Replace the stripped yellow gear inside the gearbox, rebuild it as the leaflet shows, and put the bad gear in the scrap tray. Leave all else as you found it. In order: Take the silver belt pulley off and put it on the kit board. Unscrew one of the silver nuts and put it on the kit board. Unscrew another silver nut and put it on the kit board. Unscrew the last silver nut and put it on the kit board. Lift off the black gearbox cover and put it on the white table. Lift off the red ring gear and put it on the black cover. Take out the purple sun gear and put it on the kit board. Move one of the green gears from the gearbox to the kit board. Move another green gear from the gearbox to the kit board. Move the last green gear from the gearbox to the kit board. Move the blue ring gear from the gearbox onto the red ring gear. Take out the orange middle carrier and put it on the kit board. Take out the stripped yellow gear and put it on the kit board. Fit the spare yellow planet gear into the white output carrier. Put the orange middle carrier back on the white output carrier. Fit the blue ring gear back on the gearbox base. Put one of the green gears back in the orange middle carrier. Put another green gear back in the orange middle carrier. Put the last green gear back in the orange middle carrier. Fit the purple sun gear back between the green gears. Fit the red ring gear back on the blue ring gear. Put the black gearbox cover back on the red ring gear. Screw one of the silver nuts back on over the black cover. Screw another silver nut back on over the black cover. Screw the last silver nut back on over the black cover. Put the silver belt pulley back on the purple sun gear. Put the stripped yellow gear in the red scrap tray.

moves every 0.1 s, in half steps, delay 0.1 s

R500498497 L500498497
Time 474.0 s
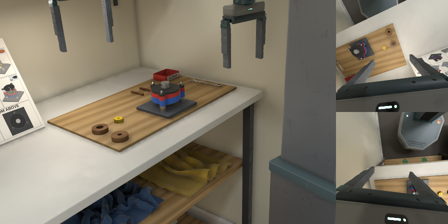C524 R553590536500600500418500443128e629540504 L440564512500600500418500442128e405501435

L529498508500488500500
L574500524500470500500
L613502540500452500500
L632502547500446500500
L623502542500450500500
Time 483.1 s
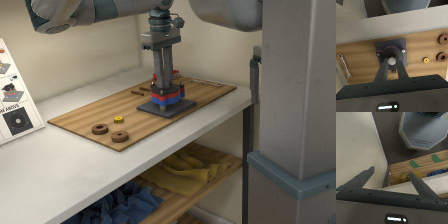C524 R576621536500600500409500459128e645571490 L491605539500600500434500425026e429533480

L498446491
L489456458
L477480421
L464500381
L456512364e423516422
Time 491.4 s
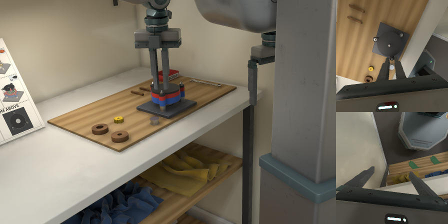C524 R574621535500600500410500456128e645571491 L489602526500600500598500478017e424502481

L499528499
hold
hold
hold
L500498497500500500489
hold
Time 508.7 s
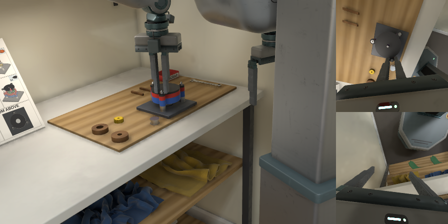C524 R574621535500600500410500456128e645571491 L488606526500600500595500469017e425503482

L499498499501474501489
L500498497501430501500
L500498497501388501500e497518494
L500498497500364500500
L500498497501356499500
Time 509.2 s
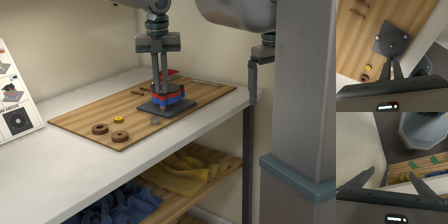C524 R574621535500600500410500456128e645571491 L488606526499600500600501501009e424505481

L500498497501354499500
L500498497500356500500e496526490
L500498497500356500500
L503498497500356500500
L503498497500354500500
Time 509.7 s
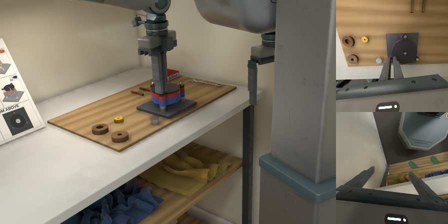C524 R574621535500600500410500456128e645571491 L488606526499600500550501587009e423511479

L501498499501354499500e499534487
L501498499501352499500
L503500500501350499500
L503500500501348499500e501538486
L503500500501348499500
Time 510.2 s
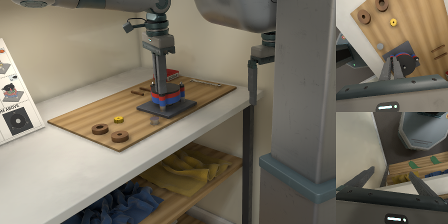C524 R574621535500600500410500456128e645571491 L488605525499600499447500585009e423518476

L503500500501348499500
L501500501501348499500
L501500501501346499500e506542483
L501500501501346499500
L501500501501346499500
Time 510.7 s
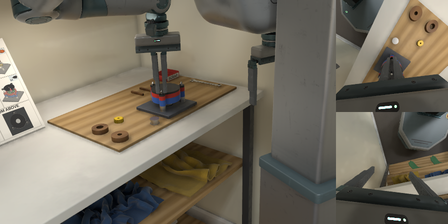C524 R574621535500600500410500456128e645571492 L488605525500600499400500491009e423526473

L500500503503348500500e511544482
L499500501503348500500
L499500501503348500500
L499500501501348499500e516550479
L499500501500364500500
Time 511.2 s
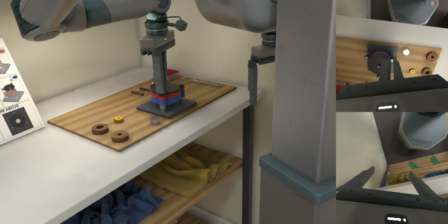C524 R574621535500600500410500456128e645571491 L489605525500600500464500407009e425536469

L499500501500446500500
L499500499501540501514
L499500499503614500508e485460516
L499500499501646499500
L499496499501652499500
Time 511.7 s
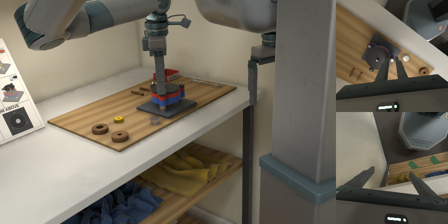C524 R574621535500600500410500456128e645571491 L489606526500600500489500401023e427538468

L500498497500654500500
L499498496500652500500e491452522
L500498497500652500500
L499498499500652500500
L499498499500652500500
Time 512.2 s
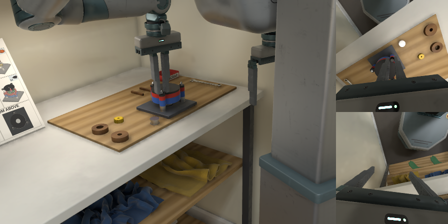C524 R574621535500600500410500456128e645571491 L489606526500600500406500466017e423528472

L499498496500652500500e499456520
L499498496500652500500
L499496496500654500500
L499498499500654500500
L499496499500650500500
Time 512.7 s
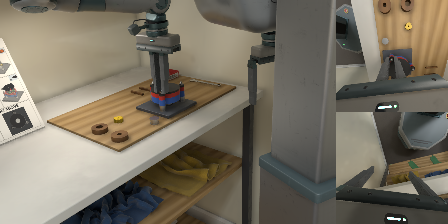C524 R574621535500600500410500456128e645571491 L488606526500600500428500569017e423519475

L499498499500648500500e505464517
L500498497500646500500
L500498497500646500500
L500498497500644500500
L499498499500644500500e507472513
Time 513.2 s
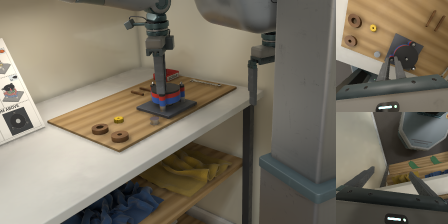C524 R574621535500600500410500456128e645571491 L488606526500600500528500596017e423512478

L499498499500646500500
L499498499500646500500
L500498497500646500500e504470510
L500498497501644499500
L499498499501620499500
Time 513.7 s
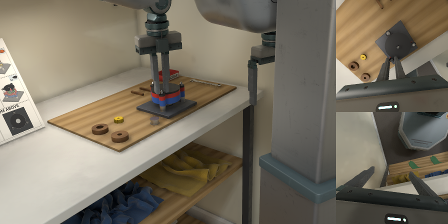C524 R574621535500600500410500456128e645571491 L489606526499600500597501523017e424506481

L499498499500574500500
L499498496500532500500
hold
hold
L499498499
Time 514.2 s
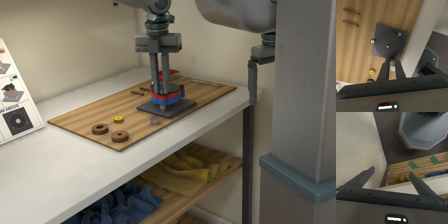C524 R574621535500600500410500456128e645571491 L488606526500600500595501469017e425503482

L499498499500492500489
L499498499500454500500
L500498497500408500500e499514496
L500498497500372500500
L500498497500356500500
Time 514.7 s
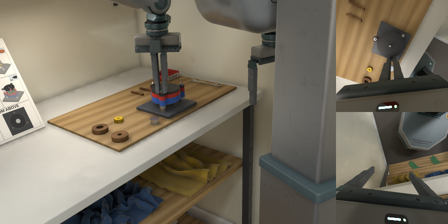C524 R574621535500600500410500456128e645571491 L488606526500600500600500491009e424504481

L500498497500352500500
L500498497500350500500e498528491
L501498499500350500500
L501498499500350500500
L501498499501350499500
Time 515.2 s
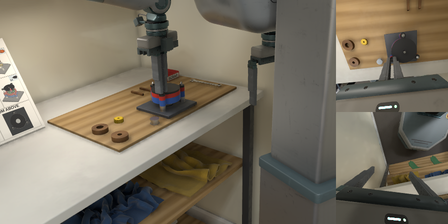C524 R574621535500600500410500456128e645571491 L488606526499600500556501583009e423510479

L501498499501350499500e499536487
L501498499501348499500
L501498499500348500500
L501498499500348500500e502536487
L503498500500350500500
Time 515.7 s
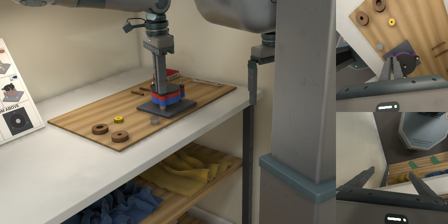C524 R574621535500600500410500456128e645571491 L488606526500600499452500588009e423517476

L503498500501350499500
L501498501503350500500e502538485
L501498501503350500500
L501500501501350499500
L501500501501350499500
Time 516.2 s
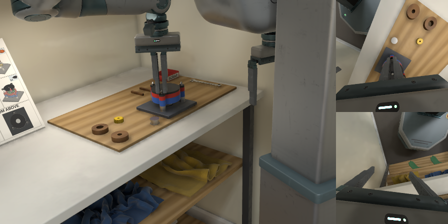C524 R574621535500600500410500456128e645571491 L488605525500600499400500497009e423525473

L500500500501350499500e508542482
L500500500501348499500
L500500500503348500500
L500500500501348501500
L500498500501356501500e519546482
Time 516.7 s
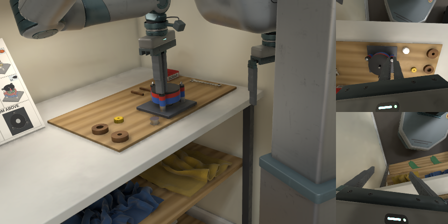C524 R574621535500600500410500456128e645571491 L489605526501600500457500410009e425534469

L499496499500394500500
L499494499501442499500
hold
L499494499
hold
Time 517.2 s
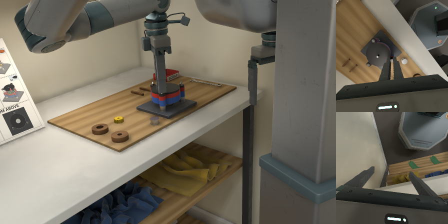C524 R574621535500600500410500456128e645571491 L488605526501600500524500403009e427541466

hold
hold
L500478497
L503460500500504500500
L514458509500534500500
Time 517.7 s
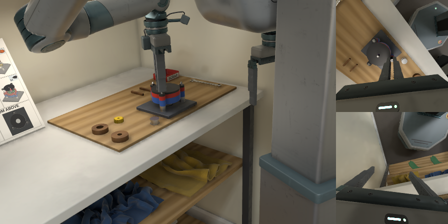C524 R574621535500600500410500456128e645571491 L488603526501600500524500403009e427540467

L529474520500570500500
L541490530500602500500e529458552
L549496536500618500500e536454557
L552498539500626500500e541454557
L554498538500628500500e546458553
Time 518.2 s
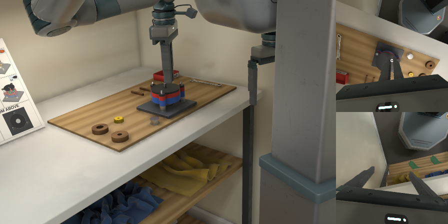C524 R574621535500600500410500456128e645571491 L495599531500600500467500406009e431533474

L552500536501630499500
L554500538501630499500
L552502539501630499500
L552502539501630499500
L552502539501630499500e560468542
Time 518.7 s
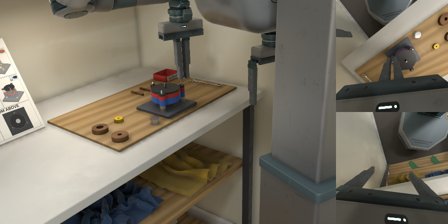C524 R574621535500600500410500456128e645571491 L507600540500600499404500472009e441526485

L551508538501626499500e562472538
L545540532503612500500
L537578526503594500500
L528596518503570500500
L518590514501548499500
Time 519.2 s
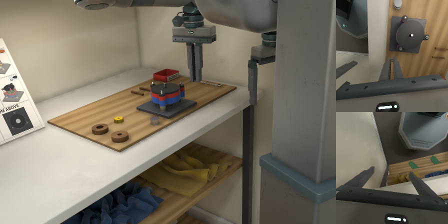C524 R574621535500600500410500456128e645571491 L517608547500600499414501552009e454523491

L508578506503528500500
L503568500
L500548497
L500524497500500500500
hold
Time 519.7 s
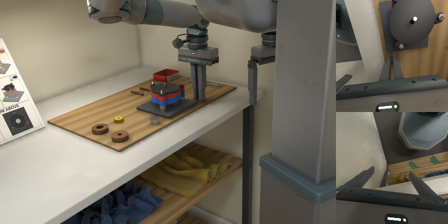C524 R574621535500600500410500456128e645571491 L519623549500600500424500565009e461531490

hold
hold
L500500497500500500514
L500500497500500500509
hold
hold
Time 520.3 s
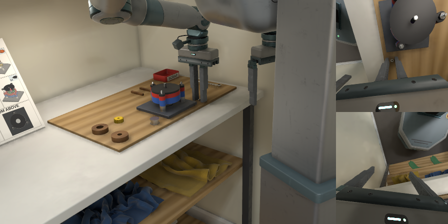C524 R574621535500600500410500456128e645571491 L519624549500600499424500565018e462532490

L499492499
L499466499e490478507
L497438497501506499500e480462513
L490426495501538499500
L483428491500576500500
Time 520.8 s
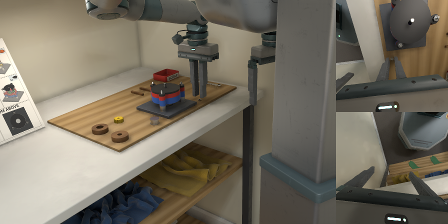C524 R574621535500600500410500456128e645571491 L519618549500600500425500567018e461529491

L478434488500610500500
L475434488500626500500
L475436488500634500500e463440507
L472440487499636501500
L474458486499636501500
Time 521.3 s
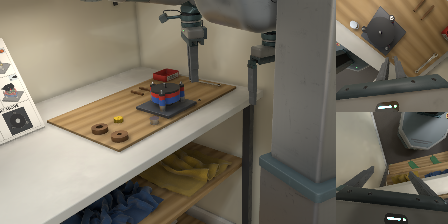C524 R574621535500600500410500456128e645571491 L514604547500600500497500600018e452518493

L474478486500636500500
L474494486500634500500
L472498487500636500500e476478495
L472498487500636500500
L472498487500634500500
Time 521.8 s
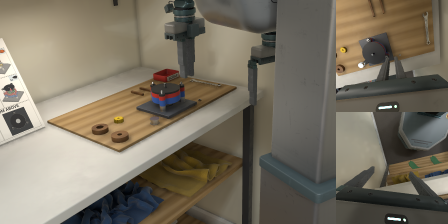C524 R574621535500600500410500456128e645571491 L508600545499600500582500557018e446511492

L477506486500624500500
L478512491500608500500
L485512492500572500500
L492506494500538500500
hold
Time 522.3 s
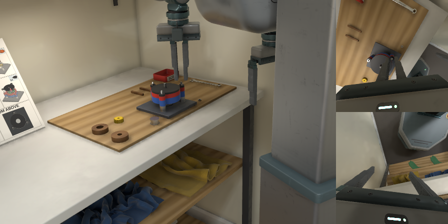C524 R574621535500600500410500456128e645571491 L504602543500600500599500484018e442509491

L500498497
hold
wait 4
L499514499
L499526499500502500500
L499526499
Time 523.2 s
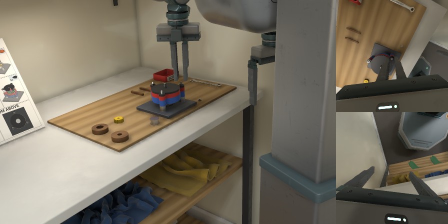C524 R574621535500600500410500456128e645571491 L504603543500600501598500481018e442509491

L500514497
hold
hold
hold
L499498499500500500488
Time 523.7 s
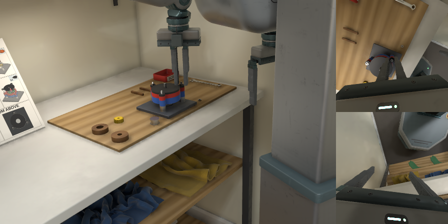C524 R574621535500600500410500456128e645571491 L504606543500600500598500480018e443511491

hold
hold
hold
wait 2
L499498499500454500500e503502500
L499498499500406500500
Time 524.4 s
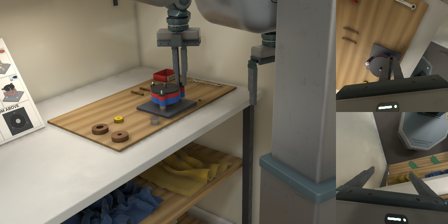C524 R574621535500600500410500456128e645571491 L504606543500600500598500480009e443511491

L499498499500368500500
L500498497501358501500e500518494
L500498497501356501495
L500498497501356501500
L500498497501356499500e500520494
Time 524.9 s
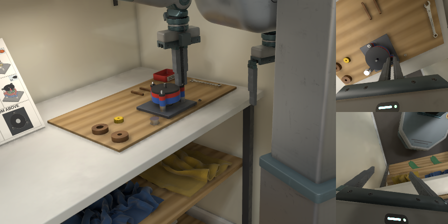C524 R574621535500600500410500456128e645571491 L504606543499600500581501559009e443514490

L500498497501356499504
L501498499501356499500
L501498499500356500500
L501498499500354500500e505524493
L501498499500352500500
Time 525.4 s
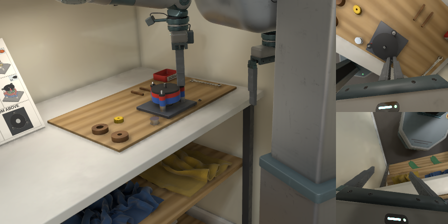C524 R574621535500600500410500456128e645571491 L504606543499600500489500599009e442519488

L501498499501350499500
L500498500501350499500
L500498500501348499500e503532489
L500498500501348499500
L500498500501348499500
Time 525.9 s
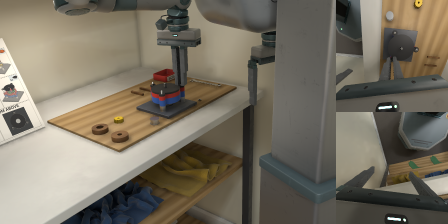C524 R574621535500600500410500456128e645571491 L504606543500600499407500537009e443525486

L500496500501348499500e509536489
L500496500501348499500
L500496500501348499500
L500496500500350500500e512536486
L500496500500350500500
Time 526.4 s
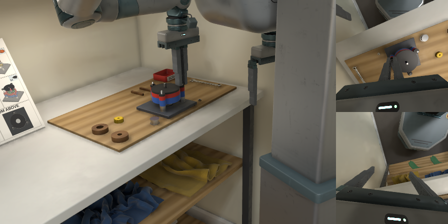C524 R574621535500600500410500456128e645571491 L504606543500600499426500433009e444532483

L500496500500348500500
L500496500501348501500e519542482
L499496499503400500500
L499498499503496500500
L499498499501584499515
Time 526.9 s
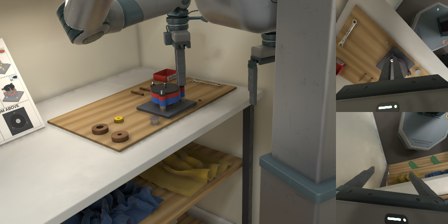C524 R574621535500600500410500456128e645571491 L504606543500600500521500402009e447540480

L499498499500634500508e485458519
L499498499500650500500
L500498497500652500500
L499498496500652500500e491460517
L499496496500652500500
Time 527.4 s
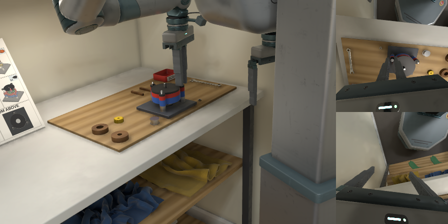C524 R574621535500600500410500456128e645571492 L504606543500600500443500418017e444534482

L499498496500654500500
L499498496500654500500e496460517
L499498499500652500500
L499496499500648500500
L500496497500646500500
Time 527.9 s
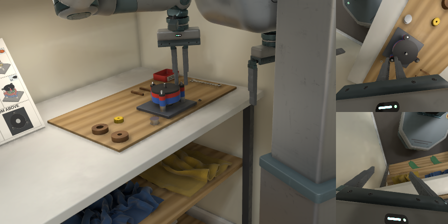C524 R574621535500600500410500456128e645571491 L504606543500600500401500514017e443526485

L500498497500646500500
L500498497500646500500e502470514
L499498499500646500500
L497498497500644500500
L500498497500644500500
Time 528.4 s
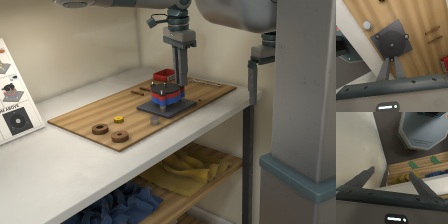C524 R574621535500600500410500456128e645571491 L504606543500600500465500594017e442519488

L500498497500644500500e502474509
L500496497500646500500
L499496499500646500500
L499496499500646500500
L499498499500646500500e504480507
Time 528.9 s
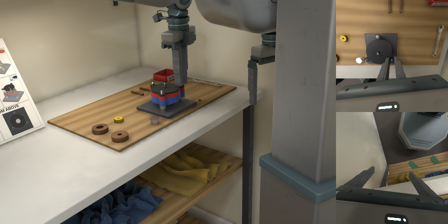C524 R574621535500600500410500456128e645571492 L504606543499600500564500577017e443514490

L499498496500646500500
L500498497500642500500
L500498497500606500500
L500498497500560500500
hold
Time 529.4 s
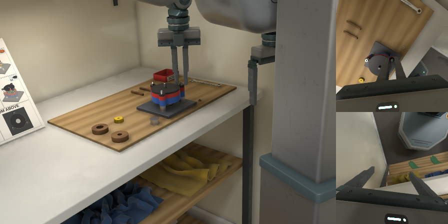C524 R574621535500600500410500456128e645571491 L504606543499600500599501486017e443511491

hold
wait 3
L497498497
hold
hold
hold
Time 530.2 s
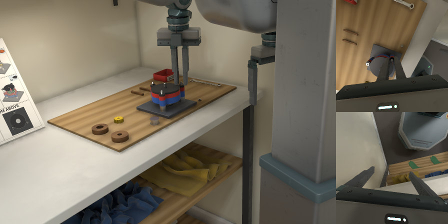C524 R574621535500600500410500456128e645571491 L504606543499600500597501477017e443510491

L499498499501454499489e500500500
L499498499501406499500
L497498497500368500500
L497498497500358500500
L497498497500356500500
